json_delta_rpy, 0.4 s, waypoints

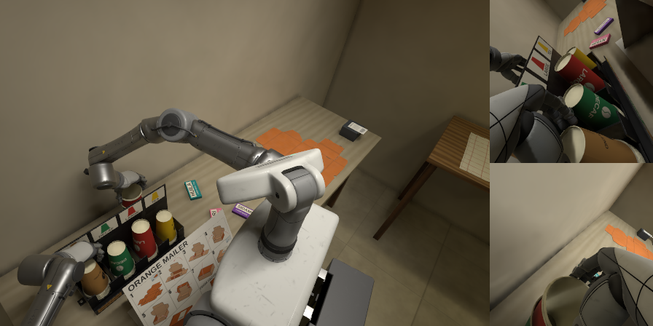R 713 -193 191, 9 0 -100, -3 -100 0, 87, tips 10 0 134, 25 104 136, 7 104 135, -11 101 132. L 594 109 183, 17 -2 -98, -7 100 -3, 62, tips 12 -10 134, 26 -87 136, 7 -89 136, -11 -45 62. Base. Camera 17 325 1164, 28 -67 -69, -87 -48 12

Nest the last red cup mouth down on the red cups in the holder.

{"right": {"position": {"x": -0.1, "y": -0.2, "z": 0.1}, "grip": 0.67, "thumb": {"thumb_x": -0.4, "thumb_y": 6.0, "thumb_z": -0.1}, "index": {"index_x": 0.0, "index_y": -3.5, "index_z": -0.1}, "middle": {"middle_x": 0.0, "middle_y": -4.1, "middle_z": 0.0}, "ring": {"ring_x": 0.0, "ring_y": -3.6, "ring_z": 0.0}}, "left": {"position": {"x": -6.6, "y": 1.2, "z": 56.6}, "rotation": {"roll": 0.0, "pitch": 0.1, "yaw": 0.0}, "grip": 0.74, "thumb": {"thumb_x": -0.7, "thumb_y": 5.3, "thumb_z": 0.0}, "index": {"index_x": -1.0, "index_y": -10.5, "index_z": 0.0}, "middle": {"middle_x": 0.0, "middle_y": -8.5, "middle_z": 0.0}, "ring": {"ring_x": 0.0, "ring_y": 1.6, "ring_z": 7.7}}, "base": {"forward": 0.0, "left": 0.1, "turn_left": 0.0}}
